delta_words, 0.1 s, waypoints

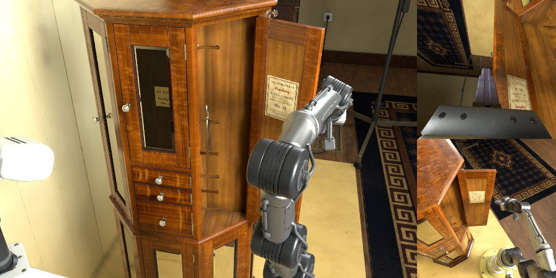R 280 535 917, 14 73 67, -98 0 21, 0. Camera 1725, -1 52 85, 100 1 0

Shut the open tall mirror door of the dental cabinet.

R right 5 away 11 tipaway 0 open 1
